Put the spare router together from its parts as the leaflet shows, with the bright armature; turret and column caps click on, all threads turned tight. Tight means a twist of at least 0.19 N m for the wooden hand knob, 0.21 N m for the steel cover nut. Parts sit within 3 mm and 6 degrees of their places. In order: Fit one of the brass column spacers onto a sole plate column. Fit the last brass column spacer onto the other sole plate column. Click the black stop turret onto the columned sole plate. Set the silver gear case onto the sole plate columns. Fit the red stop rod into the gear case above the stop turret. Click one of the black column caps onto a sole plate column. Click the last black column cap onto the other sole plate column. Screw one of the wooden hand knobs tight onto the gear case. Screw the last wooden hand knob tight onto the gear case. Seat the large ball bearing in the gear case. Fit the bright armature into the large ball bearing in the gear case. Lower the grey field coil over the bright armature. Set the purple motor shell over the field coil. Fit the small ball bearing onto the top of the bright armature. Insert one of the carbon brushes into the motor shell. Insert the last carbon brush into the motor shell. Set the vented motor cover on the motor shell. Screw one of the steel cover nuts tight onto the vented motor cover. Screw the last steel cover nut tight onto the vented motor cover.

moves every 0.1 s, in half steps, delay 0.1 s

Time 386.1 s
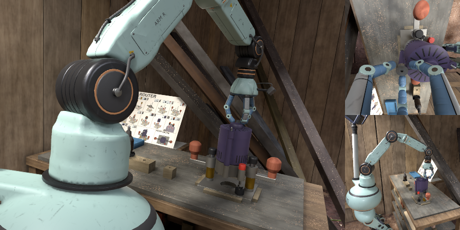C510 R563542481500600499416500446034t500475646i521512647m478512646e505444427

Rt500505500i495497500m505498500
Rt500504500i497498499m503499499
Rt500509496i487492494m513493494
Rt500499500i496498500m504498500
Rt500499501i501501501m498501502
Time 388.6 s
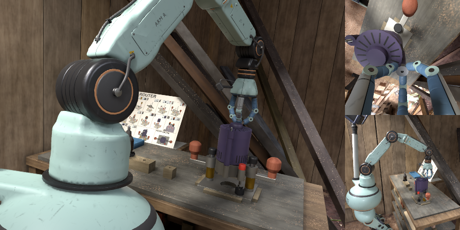C510 R563542482499600499550501587020t500482645i515508645m485510645e505444427

R500498500499602497500
R500498500498602499500
R501498498500602500500i472488481
R501498498501598498500
R498498499501586498500
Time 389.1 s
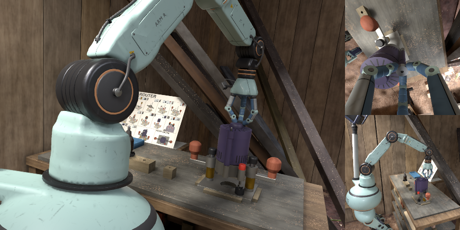C510 R563542481500600499600500501020t500482645i515508645m485510645e505444427

R498498499500572500500
R500498500500566500500
R500498500500562500500t500520489i471489481m525482481
R498498499500538500500
R498498499500514500500
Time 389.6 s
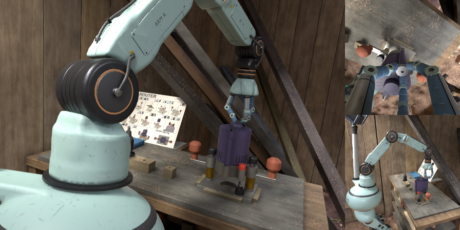C510 R563542481500600499586500449020t500482645i516507645m485511645e505444427

Ri470491481m524481481
hold
hold
R500498500500528500500
R500498500500550500500
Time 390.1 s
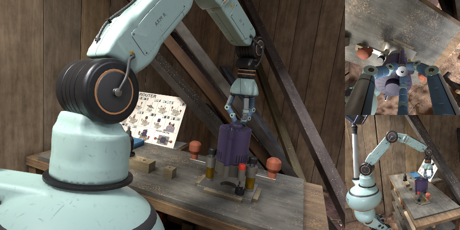C510 R563542481500600499583500445020t500482645i516508645m485511645e505444427

R498498499500538500500i469492481m524480481
R498498499500516500500
hold
hold
R498498499500528500500
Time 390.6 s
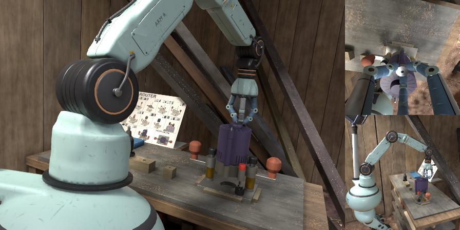C510 R563542481500600499569500428020t500482645i516508645m485511645e505444427

R498498499500550500500
R498498499500538500500i468493480m523479481
hold
hold
R499498502500528500500i475485482m520477482
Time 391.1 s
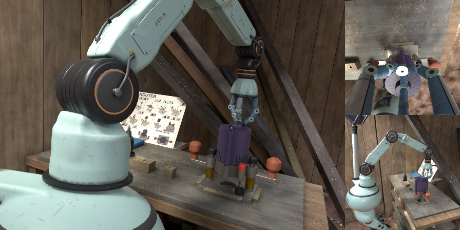C510 R563542481499600499550500413019t500482645i511514644m487512644e505444427

R499498502500552500500
R497498501500540500500i477484483
hold
hold
R499498502
